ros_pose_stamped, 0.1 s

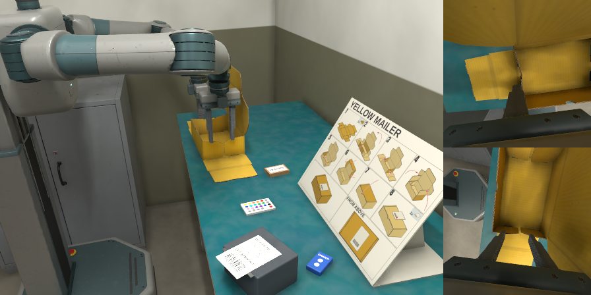R 586 -119 83, -1 0 -100, 100 0 -1, 64. L 559 122 55, -1 1 -100, 0 -100 -1, 0. Base. Camera 333 -1263 612, 19 88 -44, 97 -24 -5
right_pose: {position: {x: 0.5858, y: -0.1194, z: 0.0832}, orientation: {x: -0.707, y: -0.707, z: 0.001, w: 0.003}}
right_gripper: {position: 0.0637}
left_pose: {position: {x: 0.5594, y: 0.1216, z: 0.0550}, orientation: {x: -1.000, y: -0.002, z: 0.004, w: 0.005}}
left_gripper: {position: 0.0000}
base: {forward: 0.0000, left: 0.0000, turn_left: 0.000}

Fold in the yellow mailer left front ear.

right_pose: {position: {x: 0.5871, y: -0.1204, z: 0.0732}, orientation: {x: -0.708, y: -0.706, z: 0.000, w: 0.001}}
right_gripper: {position: 0.0642}
left_pose: {position: {x: 0.5491, y: 0.0812, z: 0.0530}, orientation: {x: -1.000, y: -0.001, z: 0.002, w: 0.000}}
left_gripper: {position: 0.0002}
